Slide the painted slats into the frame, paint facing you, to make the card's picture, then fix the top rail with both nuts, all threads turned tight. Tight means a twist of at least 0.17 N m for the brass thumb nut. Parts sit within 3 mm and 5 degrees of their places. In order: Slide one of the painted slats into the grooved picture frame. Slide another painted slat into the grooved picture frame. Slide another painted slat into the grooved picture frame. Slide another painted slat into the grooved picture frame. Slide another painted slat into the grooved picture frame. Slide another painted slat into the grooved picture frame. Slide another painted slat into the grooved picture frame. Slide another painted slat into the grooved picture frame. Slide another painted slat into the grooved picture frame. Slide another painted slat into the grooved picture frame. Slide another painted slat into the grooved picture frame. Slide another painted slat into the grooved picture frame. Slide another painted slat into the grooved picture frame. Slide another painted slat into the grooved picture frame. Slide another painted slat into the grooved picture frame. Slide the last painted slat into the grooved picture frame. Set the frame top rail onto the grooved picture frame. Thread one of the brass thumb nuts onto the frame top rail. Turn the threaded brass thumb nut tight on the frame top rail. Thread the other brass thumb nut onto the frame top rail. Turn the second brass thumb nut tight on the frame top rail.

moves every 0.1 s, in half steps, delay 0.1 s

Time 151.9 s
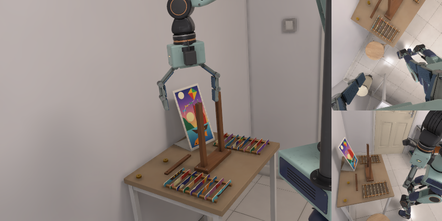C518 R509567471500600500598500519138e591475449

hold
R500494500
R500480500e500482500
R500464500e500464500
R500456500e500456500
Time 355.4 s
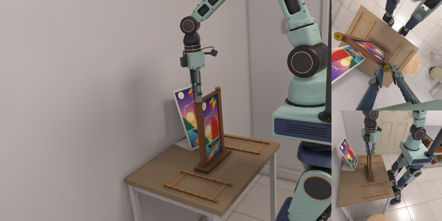C518 R520586554501600500521500402023e589467530

R498498499500498500508
hold
hold
R502502501500492500500
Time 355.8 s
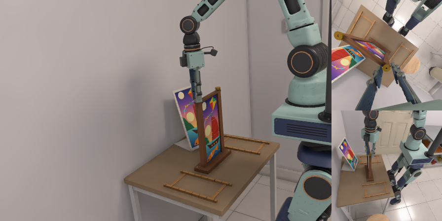C518 R520585554500600500522500402031e589467530

R502502501500454500500e506500510
R500500500500414500500
R500500500500394500500
R500500500500392500500
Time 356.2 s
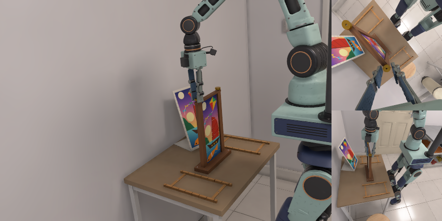C518 R520585554500600500561500421031e590467532

R500500500500392500500
R500500500500390500500e508504523
R500500500500390500500
R502500501500390500500
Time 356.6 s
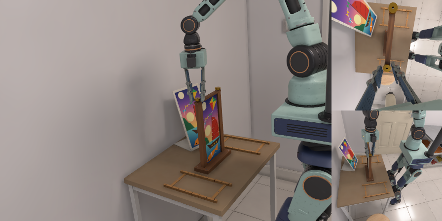C518 R520585553500600500598500480031e591467535

R501500498500390500500
R500502500501392498500
R500500500501392498500e508508532
R500500500500390500500
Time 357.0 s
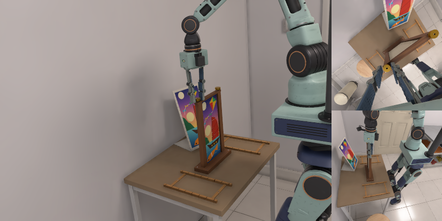C518 R520585553500600500581500558031e593468539

R501500503500390500500
R500500500500392500500
R498500499500390500500e511516540
R500502500501390498500
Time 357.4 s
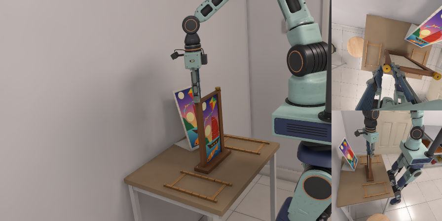C518 R520585554500600500512500599031e595470545

R500500500500392500500
R500500500498392499500e512526550
R502500501500390500500
R500502500500392500500e512534554
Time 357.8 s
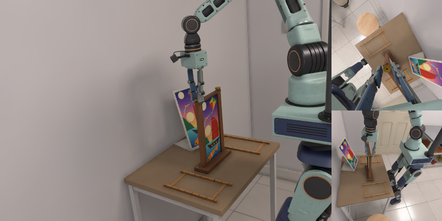C518 R520585554500600500428500569031e599476558

R501500498501392498500
R500500500500390500500
R500502500500392500500
R500502500500390500500e505548555
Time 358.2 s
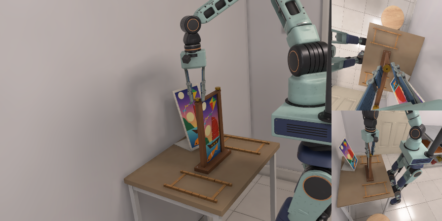C518 R520585554500600500400500494031e601484569

R498500499500392500500
R499500502500390500500
R500500500500392500500
R500502500500400500500e497550539
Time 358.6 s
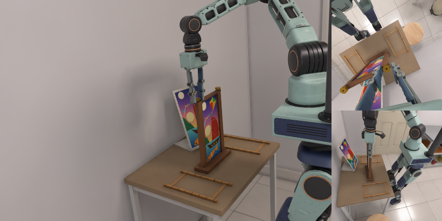C518 R520585554500600500436500423031e601495580

R500502500500436500500
R500500500500476500500
hold
R500500500500500500469
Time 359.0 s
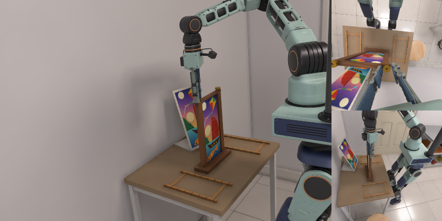C518 R520585554500600500471500404031e601499583

R500500500500502500500
R500500500
hold
R500500500500508500500
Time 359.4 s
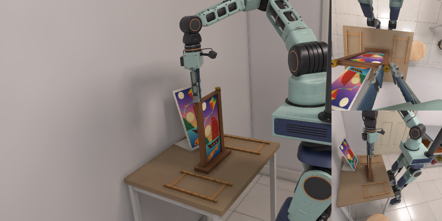C518 R520585554500600500470500405023e601499583

R500500500500546500500
R500500500500586500500
R500500500500604500500
R500500500500610500500e497454458
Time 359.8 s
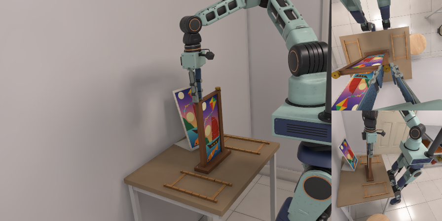C518 R520585554500600500433500426023e601492577

R500500500500610500500
R500500500500610500500
R500500500500612500500
R500500500501610498500e489462449
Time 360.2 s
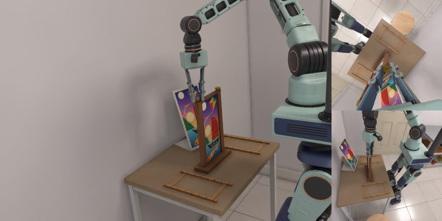C518 R520585554500600499401500489023e601484569

R500500500501610498500
R500500500500608500500
R500500500500608500500
R500500500501608498500e486474454
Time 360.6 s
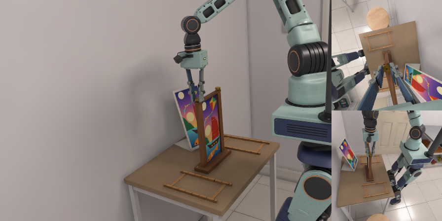C518 R520586554500600499425500566023e599476558

R500500500501608498500
R500500500500610500500
R501500498500610500500
R501500498500610500500e491488466
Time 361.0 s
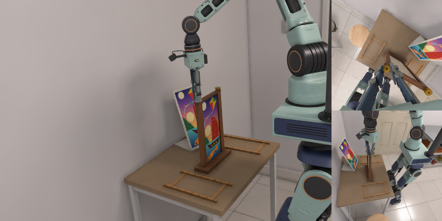C518 R520586554500600500507500600023e595470545

R501500498500608500500
R501500498500610500500
R501500498500610500500
R501500498500610500500
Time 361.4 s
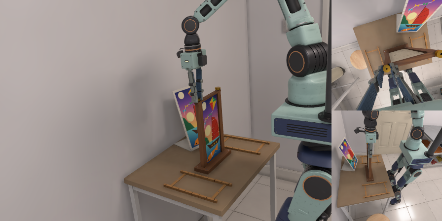C518 R520586554500600500577500563023e593468539

R501500498500610500500
R499500497500608500500e494496486
R499500497500608500500
R499500497500610500500
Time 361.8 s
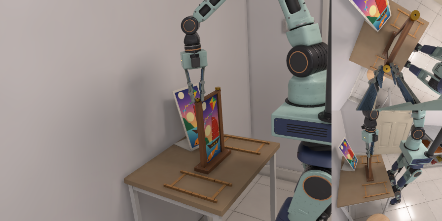C518 R520586554500600500600500497023e591467535

R499500497500608500500
R499500497500608500500
R498500499499608502500
R498498499499602502500
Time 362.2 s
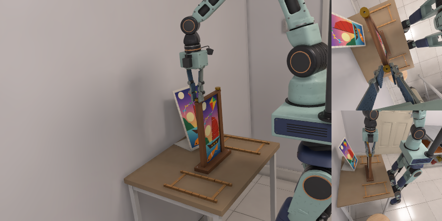C518 R520586554501600500557500418023e590467531

R498498499500564500500
R498498499500522500500
R498498499500504500500
hold
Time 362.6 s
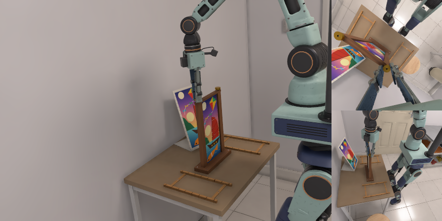C518 R520586554500600500522500402023e589467530

hold
R498498499500498500510
R498498499500498500508
hold
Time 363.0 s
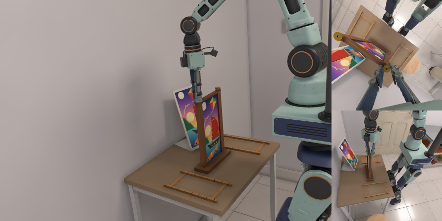C518 R520586554500600500521500402025e589467530

hold
R502502501500492500500
R500502500500454500500e505502512
R500500500500414500500
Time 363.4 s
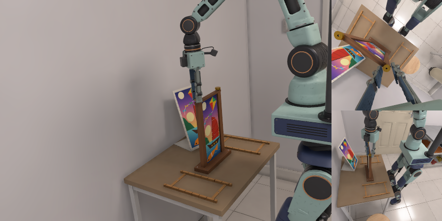C518 R520586554500600500524500403031e589467530

R500500500500394500500
R500500500500390500500
R500500500500392500500
R500500500500390500500e508504520
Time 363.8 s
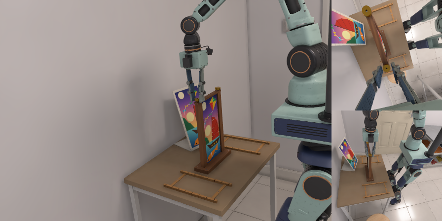C518 R520586554500600500582500442031e590467533

R500500500500390500500
R502500501500390500500
R500500500500390500500
R500502500501390498500e508506527
